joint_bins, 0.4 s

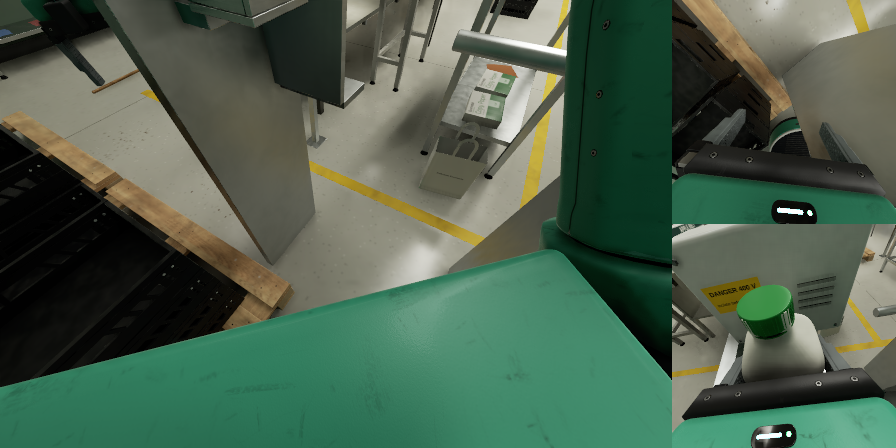R joints 142 -4 -113 70 86 -104 -80, 642 -7 1112, 64 -61 -47, -70 -71 -2, 85. L joints 111 33 -99 61 -71 101 -154, 719 283 884, -3 -8 -100, -6 -99 9, 110. Torso joints 335. Camera 123 -15 1111, 51 -13 -85, -24 -97 0

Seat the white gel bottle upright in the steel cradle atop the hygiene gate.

127 128 128 128 128 128 128 255 128 128 128 127 128 128 128 255 128
